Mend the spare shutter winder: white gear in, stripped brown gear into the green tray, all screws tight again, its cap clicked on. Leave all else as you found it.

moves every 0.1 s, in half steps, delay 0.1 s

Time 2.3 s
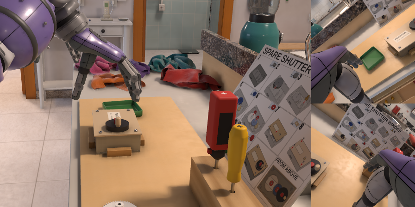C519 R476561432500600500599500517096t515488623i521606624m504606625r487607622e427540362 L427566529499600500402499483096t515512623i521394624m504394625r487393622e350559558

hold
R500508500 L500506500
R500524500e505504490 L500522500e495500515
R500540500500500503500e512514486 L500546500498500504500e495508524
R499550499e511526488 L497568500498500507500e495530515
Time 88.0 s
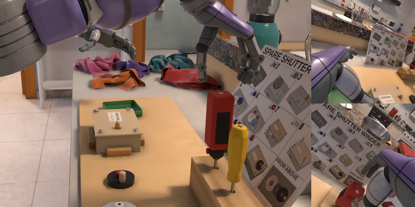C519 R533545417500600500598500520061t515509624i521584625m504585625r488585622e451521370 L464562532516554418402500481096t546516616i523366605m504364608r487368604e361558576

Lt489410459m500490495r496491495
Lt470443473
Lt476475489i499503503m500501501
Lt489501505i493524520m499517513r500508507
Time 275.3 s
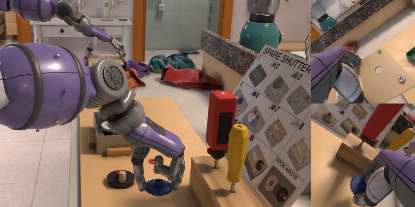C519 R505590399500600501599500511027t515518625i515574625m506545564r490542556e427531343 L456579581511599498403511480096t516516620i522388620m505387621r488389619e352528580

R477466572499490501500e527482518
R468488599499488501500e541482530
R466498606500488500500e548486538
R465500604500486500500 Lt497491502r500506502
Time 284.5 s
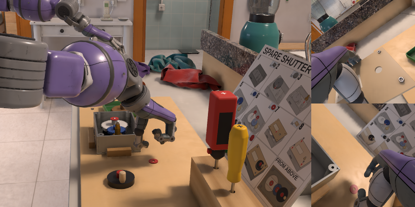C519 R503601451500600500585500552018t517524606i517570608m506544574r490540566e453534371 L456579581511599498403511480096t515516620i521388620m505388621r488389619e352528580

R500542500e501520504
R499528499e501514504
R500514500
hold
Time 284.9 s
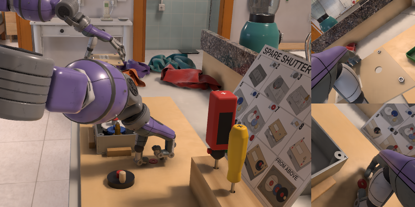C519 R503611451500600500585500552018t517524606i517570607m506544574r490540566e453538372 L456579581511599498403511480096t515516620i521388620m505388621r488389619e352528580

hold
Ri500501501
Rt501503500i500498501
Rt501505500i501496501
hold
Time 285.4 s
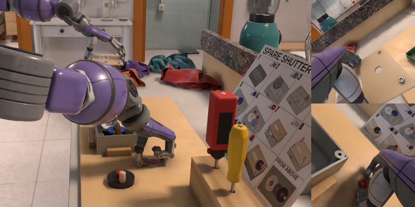C519 R503611451500600500586500552017t517525606i517569607m506544574r490540566e453538373 L456579581511599498403511480096t515516620i521388620m505388621r488389619e352528580

Ri500496500
Rt500502500i500495500
hold
Rt500502501i500496501
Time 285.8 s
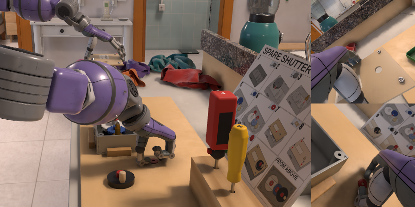C519 R503611451500600500586500552010t517529606i518565607m506543574r490540566e453538373 L456579581511599498403511480096t515516620i521388620m505388621r488389619e352528580

Rt500502501i500496501
Rt500503500i500496501
Ri500495500
Rt500500499i500499499
Rt501502498i501497498m500500499r500500498
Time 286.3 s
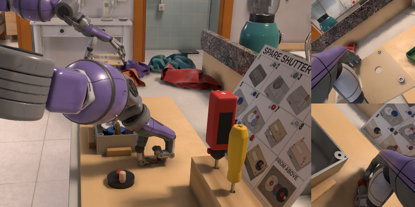C519 R503610451500600500586500552008t517530607i518562608m506543574r490540566e453538373 L456579581511599498403511480096t515516620i521388620m505388621r488389619e352528580

Rt501503498i501496498m500500497r500500497
hold
Rt500503499m500500497r500500497
Rm500500497r500500497
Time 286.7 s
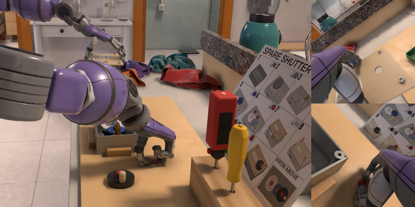C519 R503611451500600500586500552008t518531606i518563607m506543571r490540564e453538373 L456579581511599498403511480096t515516620i521388620m505388621r488389619e352528580

hold
R497502500m500500497r500500497
R497492500
R497474500m500500497r500501497
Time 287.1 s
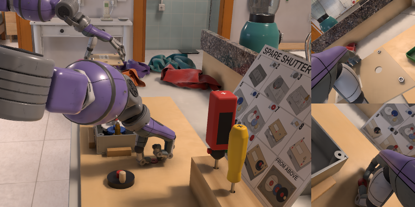C519 R503611451500600500586500552008t518531606i518563607m506544569r490541561e453538373 L456579581511599498403511480096t515516620i521388620m505388621r488389619e352528580

R500446500
R500426500
R494416505500498500500m500501498r500501499
R487420515500496500500
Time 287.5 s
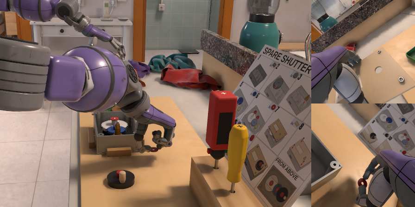C519 R503601451500600500586500552008t518531607i518562608m506544566r490541558e453533371 L456579581511599498403511480096t515516620i521388620m505388621r488389619e352528580

R464446541500488500500e505468512
R441476566500482500500e515482532
R428494579499478501500e519494539
R424498583500476500500e520494546
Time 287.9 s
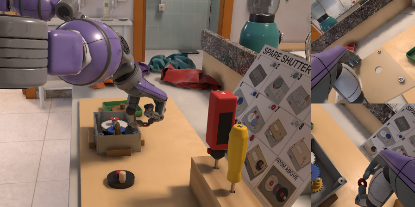C519 R495589459500600500581499558008t518531607i518562608m506545564r490542557e454527373 L456579581511599498403511480096t515516620i521388620m505388621r488389619e352528580

R428504579500478500500e520498549
R434516570500480500500
R460534545500488500500
R485544516
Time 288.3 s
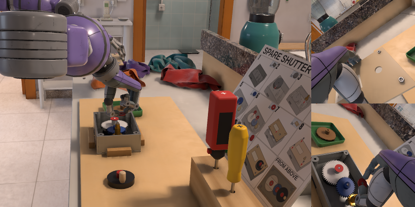C519 R479591477501600500570500572008t518531607i518562608m506545564r490542557e458529385 L456579581511599498403511480096t515516620i521388620m505388621r488389619e352528580

R497534503501498501500
hold
hold
hold
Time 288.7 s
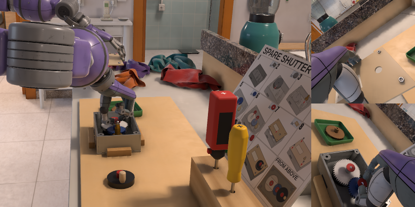C519 R478597478500600500569500572008t518531607i518562608m506545564r490542557e459532386 L456579581511599498403511480096t515516620i521388620m505388621r488389619e352528580

hold
R500506497
R502510496
R503514497
R501512499
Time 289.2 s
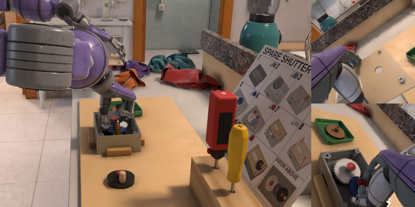C519 R478598478500600500569500573008t518531607i518562608m506545564r490542557e459532386 L456579581511599498403511480096t515516620i521388620m505388621r488389619e352528580

R500508500
hold
R500502500
hold
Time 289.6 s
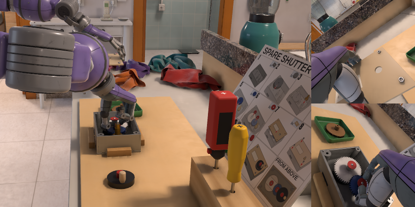C519 R478599477500600500569500573008t518531607i518562608m506545564r490542557e459533386 L456579581511599498403511480096t515516620i521388620m505388621r488389619e352528580

Rt499502499i500497499
Rt500501500i500499500
Rt500499500i500501500
Rt500498500i500502500
Rt500497500i500503500
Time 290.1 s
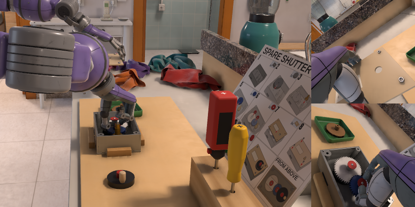C519 R478599477500600500569500572009t518530606i518563608m506545564r490542557e459533386 L456579581511599498403511480096t515516620i521388620m505388621r488389619e352528580

Rt500496500i500504500m500500501r500500501
Rt499495500i499506500m500499505r500499504
Rm500500506r500499505
Rm500500506r500499506
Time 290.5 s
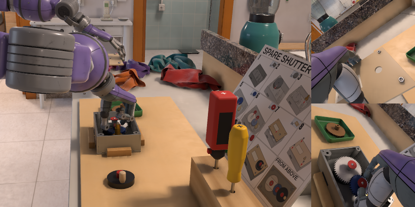C519 R478599477500600500569500572016t517525606i517568608m506544567r490542559e459533386 L456579581511599498403511480096t515516620i521388620m505388621r488389619e352528580

Rm500500505r500499505
Rm500499504
hold
Rr500500501
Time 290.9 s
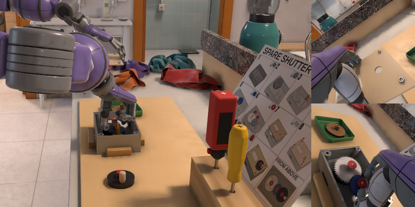C519 R478599477500600500569500572018t517524606i517570608m506543574r490540565e459533386 L456579581511599498403511480096t515516620i521388620m505388621r488389619e352528580

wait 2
R500488500
R500474500500502500500
R500458500500506500500
R500448500500510500500
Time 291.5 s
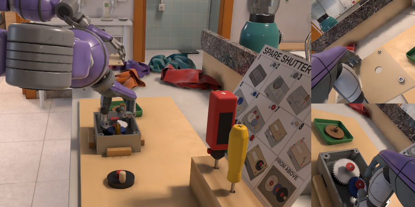C519 R478596477500600500570500572018t517524606i517570608m506543574r490540566e459532385 L456579581511599498403511480096t515516620i521388620m505388621r488389619e352528580

R500450500500520500500
R500460500500530500500
R500466500500534500500
R500470500499532499500e504474526
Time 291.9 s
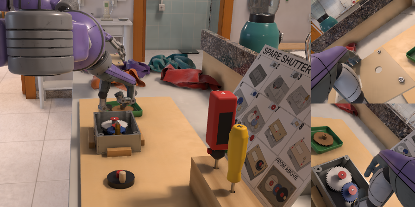C519 R478586477500600501581500559018t517524606i517570608m506543574r490540566e459527387 L456579581511599498403511480096t515516620i521388620m505388621r488389619e352528580

R500480500499520499500
R499492501
hold
hold
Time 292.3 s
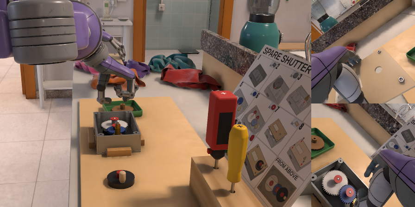C519 R478582478501600500587499549018t517524606i517570608m506543574r490540566e459523390 L456579581512599498403511480096t515516620i521388620m505388621r488389619e352529580

R510488464500502503500 L504502483
R521476427 L507502464
R523470409500502500500 L510500440
R520472412500502500500 L514502426
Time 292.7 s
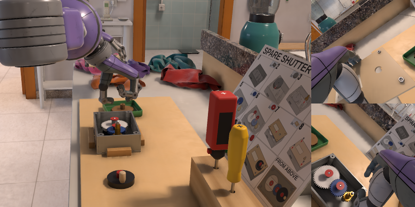C519 R481579468500600500588500548018t517524606i517570608m506543574r490540566e457522382 L457579576511599498403511480096t515516620i521388620m505388621r488389619e353530580

R523470412500504500500 L518504413
R524470413e455490430 L519504407
R523470412499502501500e452492433 L519504402
R523470412499502501500e451496437 L519502399
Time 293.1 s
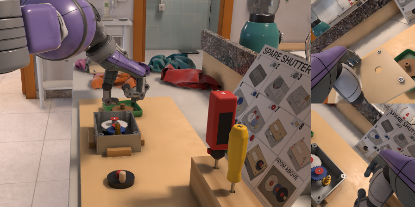C519 R486573449500600500589500546018t517524606i517570608m506543574r490540566e448521365 L461580558511599498403511480096t515516620i521388620m505388621r488389619e360536580

R523472412499504501500e450500442 L519504399
R521472419 L519502402
R512482448500502500500 L519504402e583554476
R505494482 L519504402501500499500e587550467
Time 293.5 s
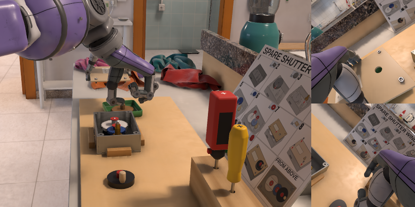C519 R490567431500600500590500544018t517524606i517570608m506543574r490540566e438521353 L465581537512599498403511480096t515516620i521388620m505388621r488389619e374549578

L520504400e591546461
L520506400
L519504402
L519504402
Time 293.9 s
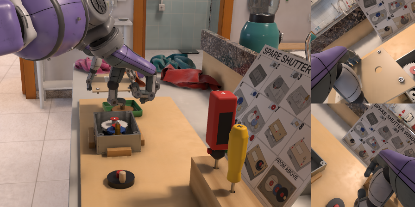C519 R491567431500600500590501544018t517524606i517570608m506543574r490540566e437521351 L470582516512599499403512480096t515516620i521388620m505388621r488389619e394559570

L519504399
L519504399
L519504399e576514420
L519506405t499491502m499503501r501506502e565508425
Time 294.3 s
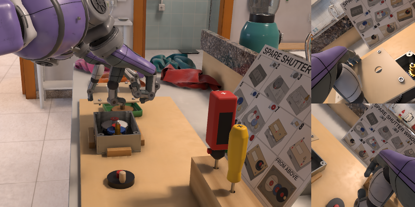C519 R491567431500600500590501544018t517524606i517570608m506543574r490540566e437521351 L474583494512599499403511480096t515516620i521388620m505388621r488389619e412566556

L514518426e543512440
L510530451e519518461
L505538476e501518483
L500536492
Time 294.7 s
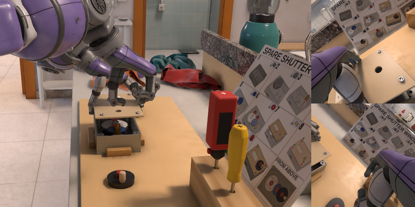C519 R491567431500600500590501544018t517524606i517570608m506543574r490540566e437521351 L477587480512599499403512480096t515516620i521388620m504388621r488388619e422568543

L500530500
L499524501
L500512500
hold
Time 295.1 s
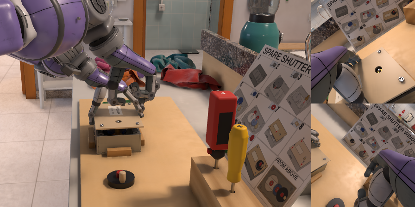C519 R490567431500600500590500544018t517524606i517570608m506543574r490540566e437521351 L477593480512599499403512480096t515516620i521388620m504388621r488388619e420571543

hold
Lt497491502m501502500r500507502
hold
L497502500
L496504501
L496506501
L497506500
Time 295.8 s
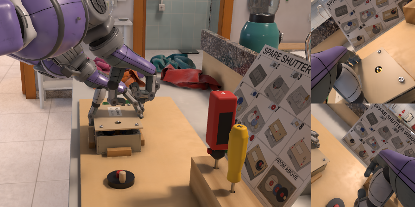C519 R491567431500600500590500544018t517524606i517570608m506543574r490540566e437521351 L477594480512599499403512480096t515516620i521388620m505388621r488388619e419572543

hold
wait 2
L501500499
hold
L501500499
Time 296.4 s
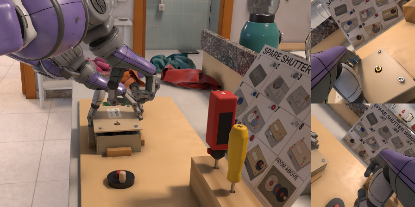C519 R490567431500600500590500544018t517524606i517570608m506543574r490540566e437521351 L477595480512599499403512480096t515516620i521388620m505388621r488388619e419572543

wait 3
L500502500
hold
L499504501
hold
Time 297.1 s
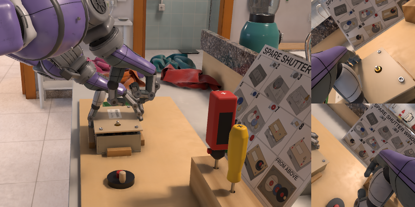C519 R490567431500600500590500544018t517524606i517570608m506543574r490540566e437521351 L477595480512599499403512480096t515516620i521388620m505388621r488388619e419573543

L500504500
L501504499
L500506500
L500506500
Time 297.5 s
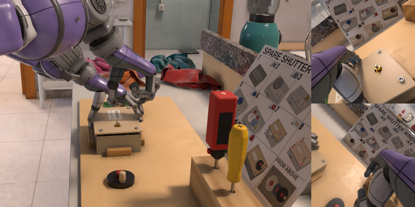C519 R490567431500600500590500544018t517524606i517570608m506543574r490540566e437521351 L477596480512599499403512480096t515516620i521388620m505388621r488388619e418573543

L500506500
L500506500
hold
hold
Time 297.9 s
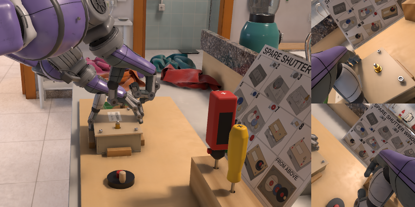C519 R490567431500600500590500544018t517524606i517570608m506543574r490540566e437521351 L477598480512599499403512480096t515516620i521388620m505387621r488388619e418574543

hold
Lt499496501i500506502m500501500r500503501
Lt499500500i500500501m500499500r500500501
Lt500501499i500499499m500499499r500499499
Lt500502499i500499499m500498499r500499499
Lt498502499i500499498m500498498r500498498
Lt500503499i500497498m500497498r500497498
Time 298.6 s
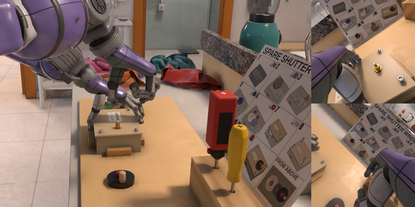C519 R490567431500600500590500544018t517524606i517570608m506543574r490540566e437521351 L477598480512599499403512480096t515518619i522386619m505385620r487386618e418574543

Lt500509495i500492495m500493496r500491494
Lm500494496r500492494
Lt499507496i500496497
Lt500503498m499498499
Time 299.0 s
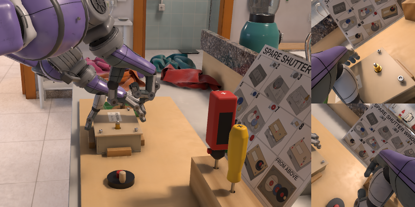C519 R490567431500600500590500544018t517524606i517570608m506543574r490540566e437521351 L477598480512599499403512480096t515527615i522379614m505379616r487378612e418574543

Li499500500
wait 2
R526466496500512500500 L499486499
R550430493500524500500 L499470499
R560414492500528500500 L500452500
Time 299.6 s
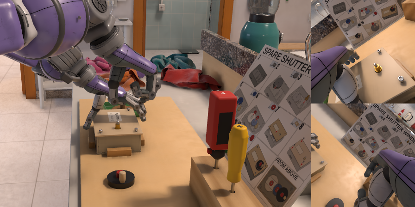C519 R492564430500600500591500541018t517524606i517570608m506543574r490540566e437520352 L477597480512599499403512480096t515529614i521379614m504378615r487377611e418573543

R561420490500526500500 L500438503e523468498
R573432482500522500500 L498426510496500498500e518464505
R582454471500516500500 L496426520490500498500e505470520
R591476463 L492440542480500499500
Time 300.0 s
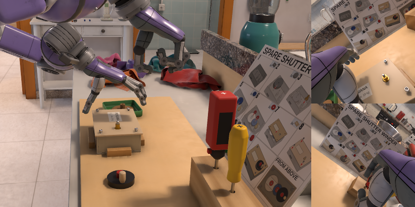C519 R506548428499600500597501524018t517524606i517570608m506543574r490540566e442513360 L476584481513599498403512480096t515529614i521379614m504378615r487377611e422568543

R594492458500504497500 L487458563469502498500
R596502457 L484472574463502498500
R587502459 L485480573463502498500
R558502472 L485482573465502497500
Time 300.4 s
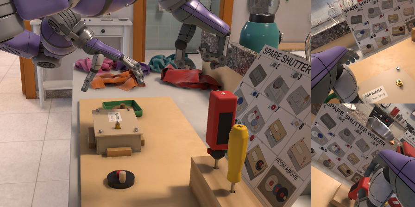C519 R526544420499600501598501520018t517524606i517570608m506543574r490540566e447513366 L474574491514597478403509479096t515529614i521379614m504378615r487377611e411567555

L485484573465502497500
L482484570465502497500e395480560
R499502499499500499500 L484484571465502497500
L485482573463502498500
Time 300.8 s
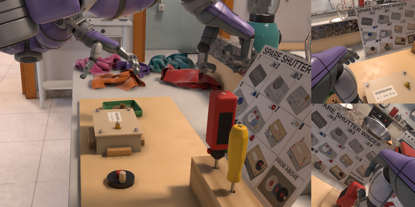C519 R533545417499600501598500520018t517524606i517570608m506543574r490540566e449514370 L470570505516587454402506479096t515529614i521379614m504378615r487377611e390565569

L485484573463502498500
L484484571463502498500
L485484570463502498500
L485484570462502497500
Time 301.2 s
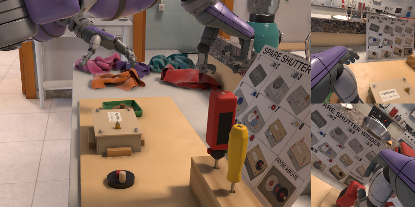C519 R533545416500600500598500520018t517524606i517570608m506543574r490540566e449514369 L467566520516572433402502479096t515529614i521379614m504378615r487377611e370557577

L487486566465500497500
L491492543479500498500
hold
R500500500
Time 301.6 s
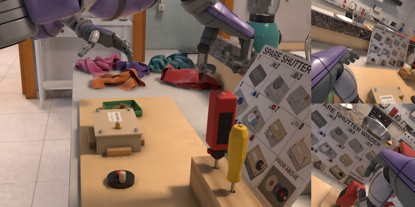C519 R533545416500600500598500520018t517524606i517570608m506543574r490540566e449514369 L464562532518555418402501479096t515529614i521379614m504378615r487377611e359554578

hold
hold
hold
Rt500499501i500501502m500500501
Rt501494509i499508511m499501512r500499505
